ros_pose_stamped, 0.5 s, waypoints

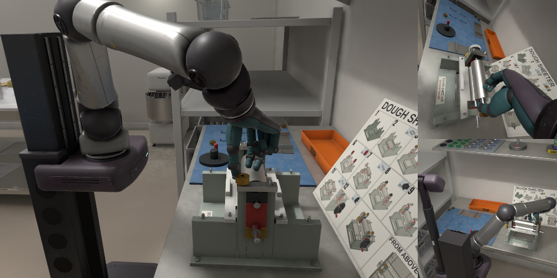R 470 -305 187, 0 0 -100, 56 83 0, 36, tips 20 19 125, 24 70 125, 7 70 125, -10 40 66, -22 39 60. Base. Camera 450 -843 439, -9 94 -34, 100 8 -2
pose: {position: {x: 0.4699, y: -0.3046, z: 0.1875}, orientation: {x: 0.291, y: 0.957, z: -0.001, w: 0.000}}
gripper: {position: 0.0358}
thumb: {thumb_x: 0.0198, thumb_y: 0.0192, thumb_z: 0.1248}
index: {index_x: 0.0243, index_y: 0.0701, index_z: 0.1255}
middle: {middle_x: 0.0066, middle_y: 0.0698, middle_z: 0.1254}
ring: {ring_x: -0.0098, ring_y: 0.0403, ring_z: 0.0659}
little: {little_x: -0.0216, little_y: 0.0388, little_z: 0.0596}
base: {forward: 0.0000, left: 0.0000, turn_left: 0.000}

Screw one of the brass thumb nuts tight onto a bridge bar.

pose: {position: {x: 0.4832, y: -0.3389, z: 0.1858}, orientation: {x: 0.290, y: 0.957, z: 0.000, w: 0.001}}
gripper: {position: 0.0283}
thumb: {thumb_x: 0.0121, thumb_y: 0.0260, thumb_z: 0.1239}
index: {index_x: 0.0243, index_y: 0.0707, index_z: 0.1255}
middle: {middle_x: 0.0066, middle_y: 0.0697, middle_z: 0.1254}
ring: {ring_x: -0.0099, ring_y: 0.0402, ring_z: 0.0659}
little: {little_x: -0.0214, little_y: 0.0388, little_z: 0.0597}
base: {forward: -0.0001, left: 0.0001, turn_left: 0.000}
